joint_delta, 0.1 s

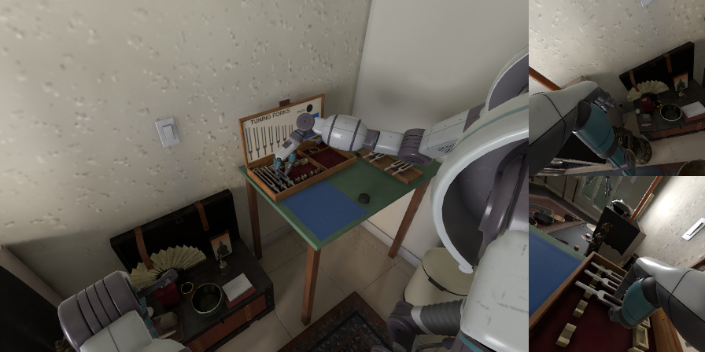R joints 51 32 -29 78 79 -71 -61, 745 -202 33, 3 13 -99, 30 95 13, 8, tips 21 38 153, 24 78 155, 9 56 79. L joints 8 48 21 114 50 -74 5, 562 543 160, 0 0 -100, -100 0 0, 119, tips 21 13 152, 30 -130 154, 6 -130 154. Torso joints 510. Base. Camera 146 517 748, 56 -56 -61, -73 -68 -5

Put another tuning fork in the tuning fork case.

R500499500499500500500503t500498500i499502500m500499501 L501500500500500500500500 B500500500
